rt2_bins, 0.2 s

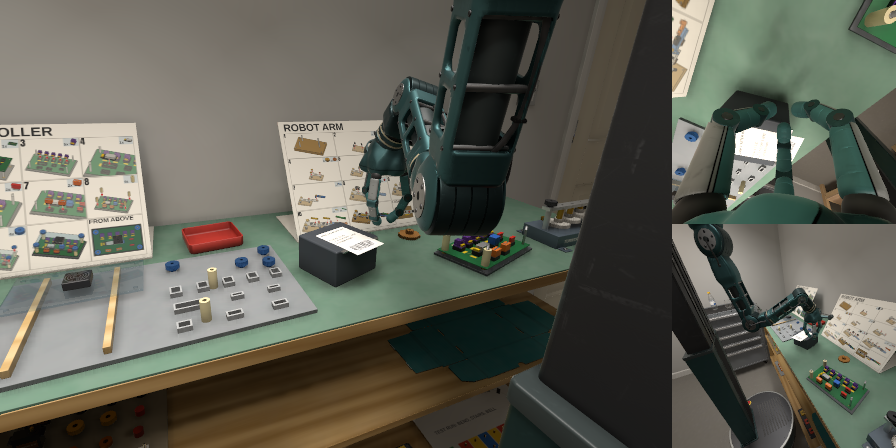R 431 -126 106, 0 -1 -100, -100 -8 0, 21, tips 0 -19 153, 16 9 152, -17 10 152. Base. Camera -170 290 365, 83 -43 -36, -45 -89 3

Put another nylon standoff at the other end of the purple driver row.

0 136 180 128 127 127 175 218 128 128 128 128 128 128 128 128 128 128 128 128
